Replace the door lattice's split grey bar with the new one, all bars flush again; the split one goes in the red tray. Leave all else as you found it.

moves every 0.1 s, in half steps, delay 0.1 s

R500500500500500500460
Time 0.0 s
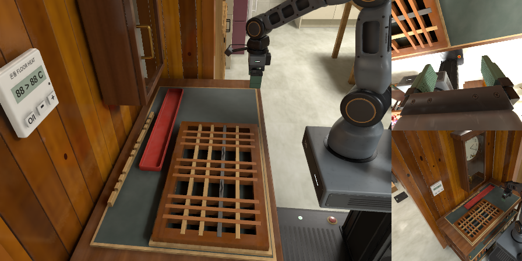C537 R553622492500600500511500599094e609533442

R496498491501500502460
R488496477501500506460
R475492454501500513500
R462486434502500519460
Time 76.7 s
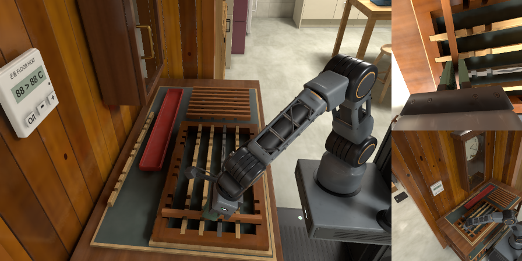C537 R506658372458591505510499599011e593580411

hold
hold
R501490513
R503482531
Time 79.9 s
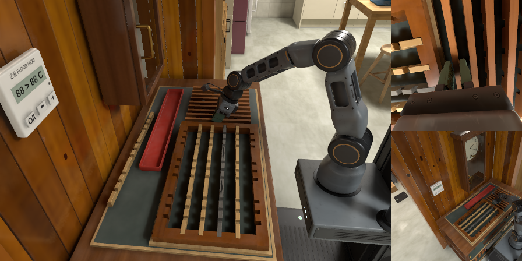C537 R518666494458591505510500599021e598578448

hold
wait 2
R500484500
R500468496
R499454474
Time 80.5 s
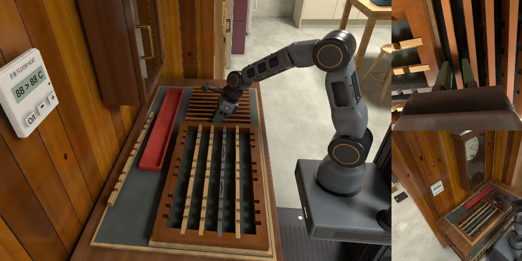C537 R518665494458591505510500599024e598577448

R498450451
R497462425
R496480408500500500538
R496494397
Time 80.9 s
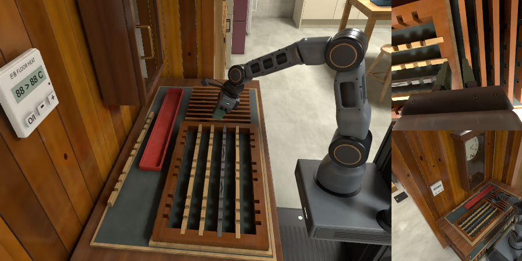C537 R518656484458591505510499599024e604574442

R496498397
R495500395
R495500395
R497500394501500502500
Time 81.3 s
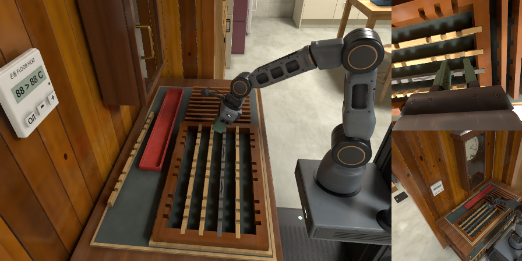C537 R517655462458591505510499599034e610573435

R496500397
R495500395498500501500
R496502397
R497506403
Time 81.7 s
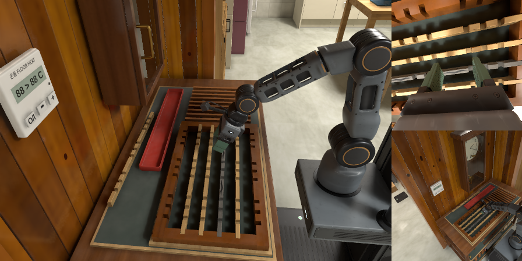C537 R516655440457590506511499599062e613572431

R497510414
R497516438
R498518461
R500512485
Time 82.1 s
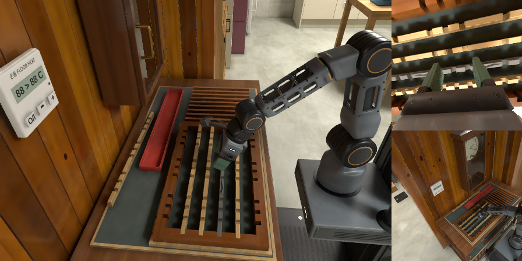C537 R515657422457590506511499599062e611572429

R500504496
hold
hold
R500510500501500502500
R500518500
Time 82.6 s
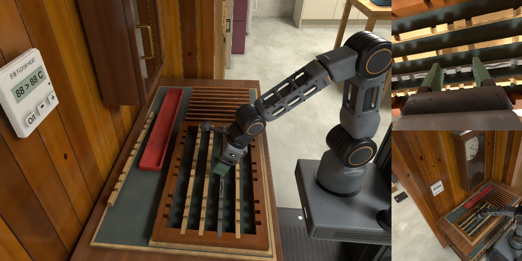C537 R515658420457590505511499599062e610572428

R500520500
R498518501
R500514500
R500512500
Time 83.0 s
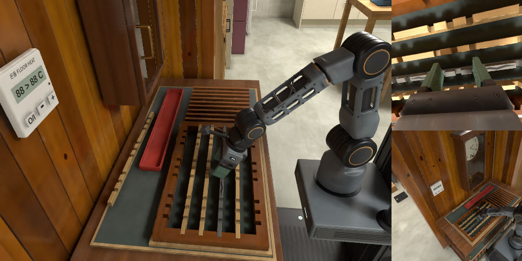C537 R515662420457590506511499599062e608573428

hold
hold
hold
R501500502498498501460
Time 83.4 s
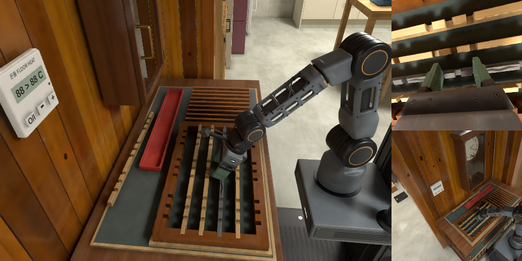C537 R515664420457590506511499599062e607573428

R500502500498498501460
R500502500500500500460
R500500500500500500490
R500500500500500500490
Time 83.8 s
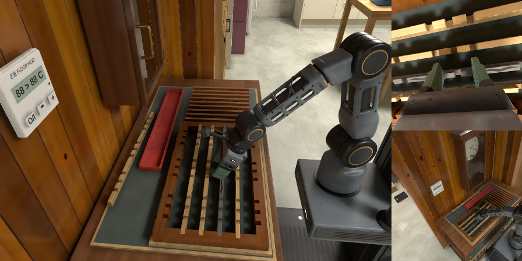C537 R515664420456590505510500600059e607573428

R500500500500500500490
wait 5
R500492500
R500484500
R500474500
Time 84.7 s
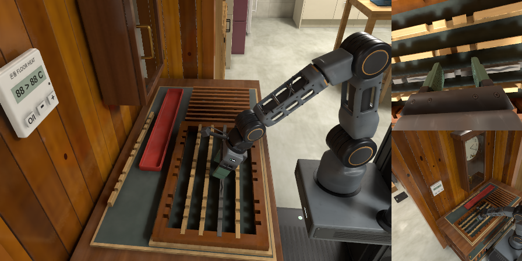C537 R515663420456590504510500600058e608573428

R500470500
R500470500
R500476500
R500488500
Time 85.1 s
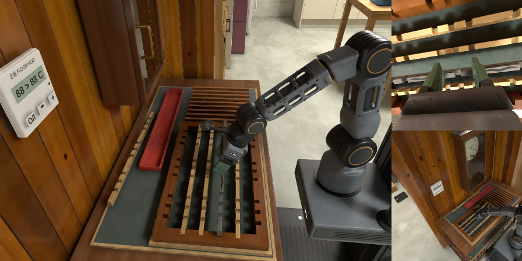C537 R515657420456590504510500600058e611572428

hold
hold
R491492510
R482486523
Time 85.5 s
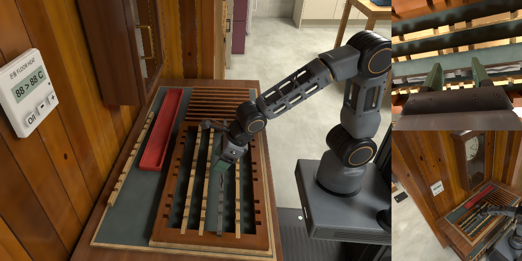C537 R515656420456590505510500600058e612572429

R466486548
R453492567
R441496580
R439498584
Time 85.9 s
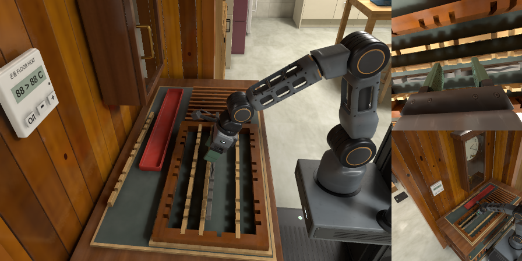C537 R507654431457590504510500600058e607573430

R437498585
R436500587
R438500586
R438500586
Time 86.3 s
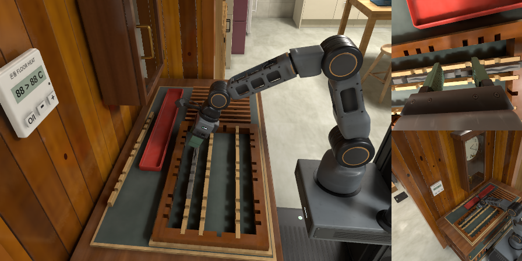C537 R494654449457590504510500600058e595576434

R437498585
R437500585
R437500585
R438500586
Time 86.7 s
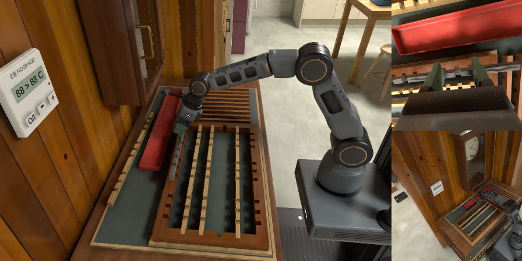C537 R481654467457590504510500600058e582584441

R437498585
R439500584
R442506578
R447512569
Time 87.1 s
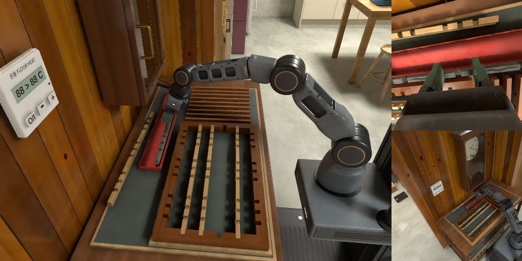C537 R468654485457590504510500600058e569596451

R462518547
R481520526
R493510510
R497504503
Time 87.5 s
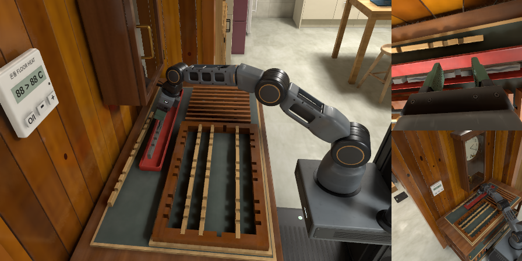C537 R461658494456590504510500600058e560610457

hold
hold
R500506500
R500514500
R500522500
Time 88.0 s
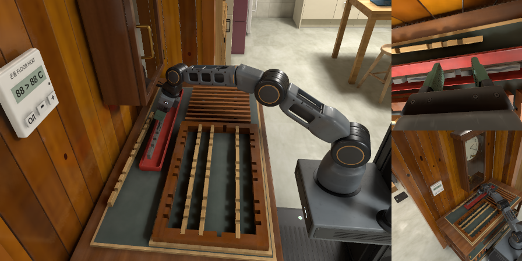C537 R461658494456590505510500600058e560611457

R500526500
R500524500
R499520498500498500510
R499510498500498500504
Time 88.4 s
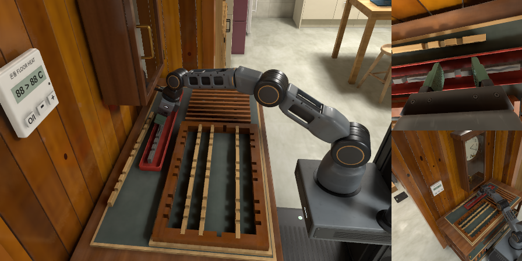C537 R461664494456590504510500600058e560611458

R500504500
hold
hold
hold
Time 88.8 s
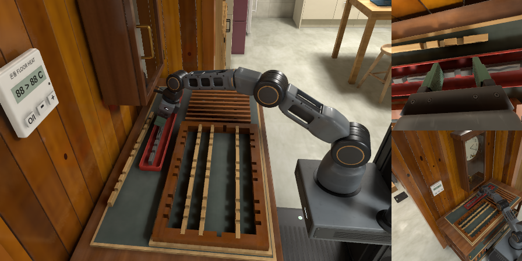C537 R461665494456590504509500600062e560612458

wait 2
R500484500
R498472495
R489472470502502504500
R478486444501502508500
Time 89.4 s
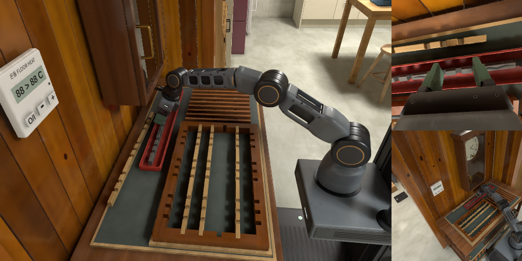C537 R460661494456590504509500600062e560611457

R471492430502502510500
R469494430500502511500
R469494430500502511500
R473496433502502510500
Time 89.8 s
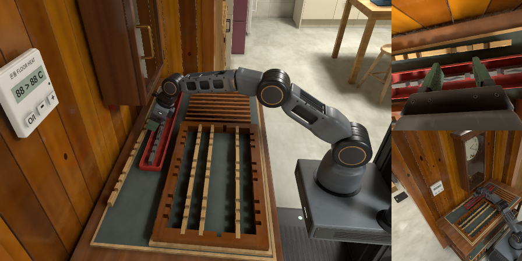C537 R454660479450586506511500599062e560608451

R474498437501502508500
R475500439501502508500
R474504441500502509500
R476502441500502511500
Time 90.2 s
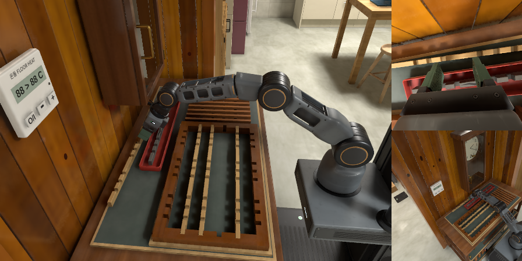C537 R449659466445583508513499599062e559606444

R476502441501502508500
R476500441501502508500
R479502452501500506500
R485500465501500506500
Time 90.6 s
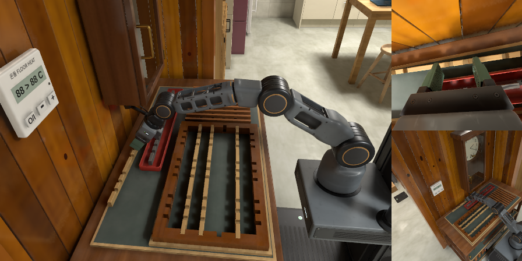C537 R444660453440579509514499599062e557607439

R492500482
hold
R500500500
hold
R500502500
R495508504
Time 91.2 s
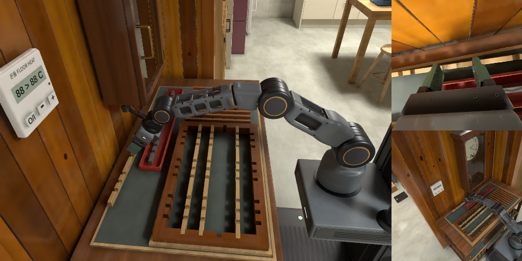C537 R442660450438578509514499599062e556608437

R491516508
R489520509
R491518504
R492516501
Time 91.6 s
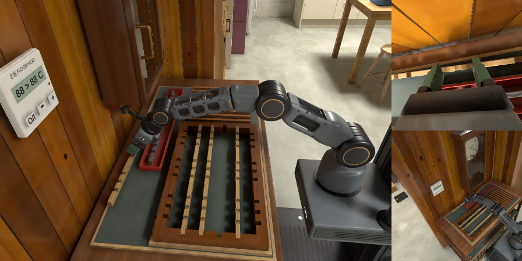C537 R441663451438578509514499599062e555611437

R492512501
hold
hold
hold
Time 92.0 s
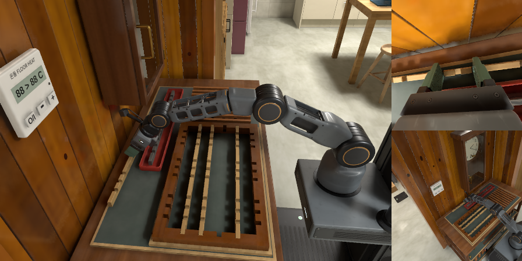C537 R439665451438578509514499599062e553613437

R500500500500500500460
R500500500500500500460
R500500500500500500460
R500500500500500500460
R500500500500500500490
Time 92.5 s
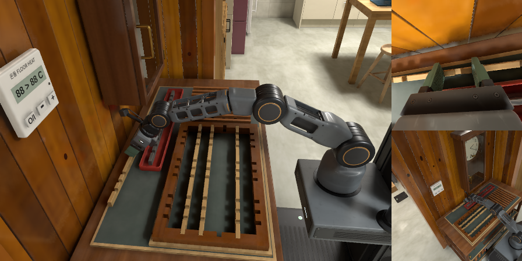C537 R439665451438578509514499599059e553613437

R500500500500500500490
R500500500500500500490
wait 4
R506492499
R513480499
R516468497
R519468498
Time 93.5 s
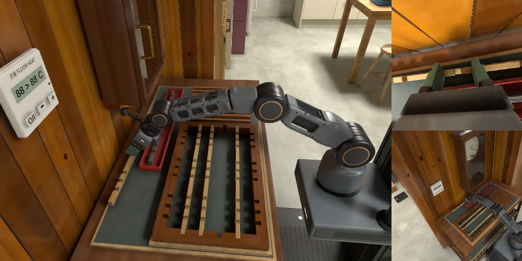C537 R440663451438578509514499599058e555611437

R517474499
R514480498
R508490499
hold
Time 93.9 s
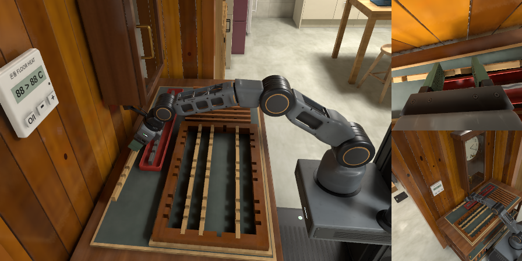C537 R444658451438578509514499599058e558606437

hold
hold
R513494499
R529490496
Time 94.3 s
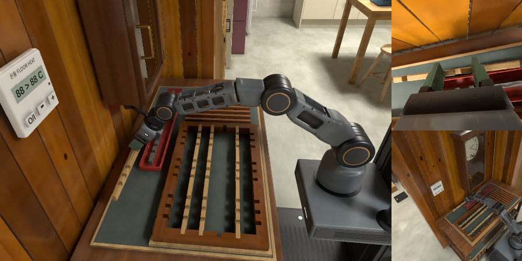C537 R444658451438578509514499599058e558605437

R554482489
R573480483
R587482475
R590488467
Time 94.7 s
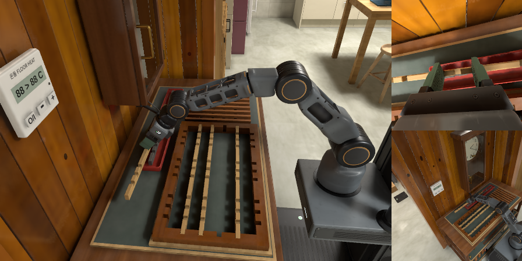C537 R457654448438578509514499599058e567594436

R593496459499498498500
R594500454
R594502454
R594500454501498497500
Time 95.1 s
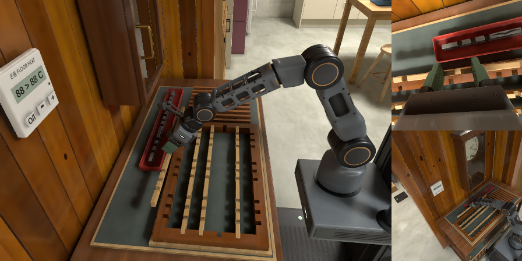C537 R476653439438578509513499599058e583582432

R594500454
R594500454499498498500
R593502453
R591502453500498500500
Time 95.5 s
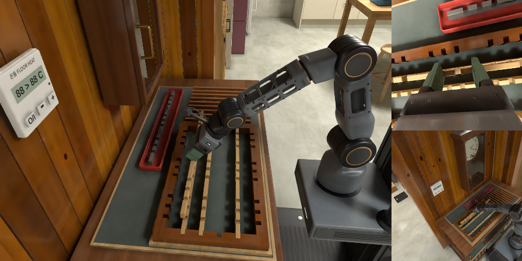C537 R496653430438578508512499599058e600575429

R586504458500498500500
R579508461
R557514471499498498500
R532518484
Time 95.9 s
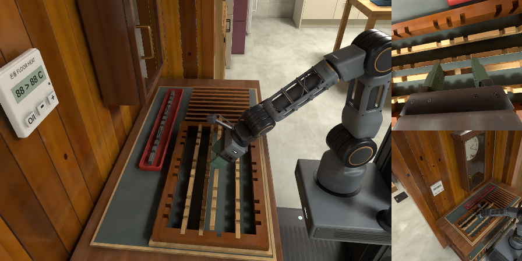C537 R514654421438578507511499599058e615572429

R512514493
hold
hold
hold
R501502502
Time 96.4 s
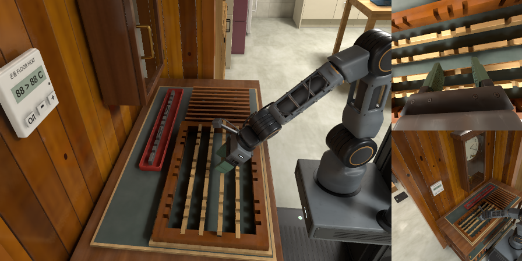C537 R516656420438578507510499599058e617572429

R501506502500502500500
R500510500
R500514500
R500514500
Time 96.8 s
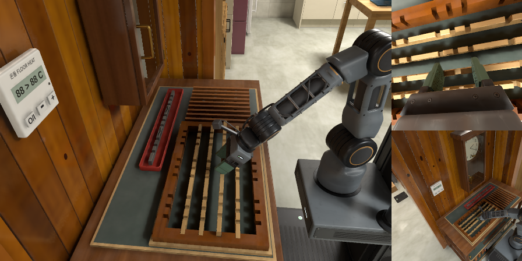C537 R516658420438578507511499599058e617572429

R500510500
R500504500
hold
hold
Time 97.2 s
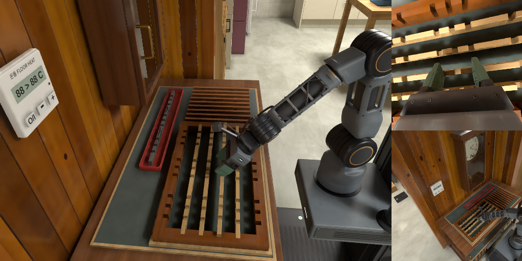C537 R516660420438578507511499599058e615572429

R500506500
R500512500
R498516501
R498518501
R498518501
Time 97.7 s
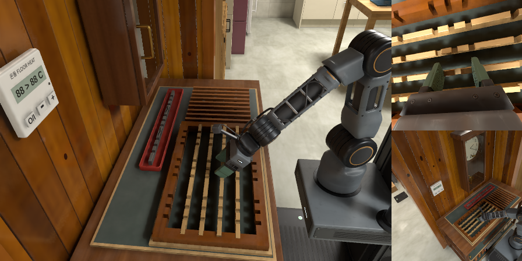C537 R516662420438578507511499599058e614572429

R498514501
R498516501
hold
hold
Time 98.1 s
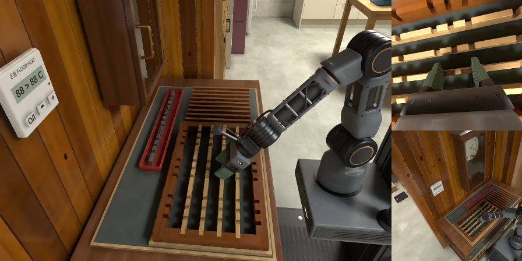C537 R516663420437578507511499599058e613572428

R498508501
R498502501500500500510
R498500501500500500504
hold
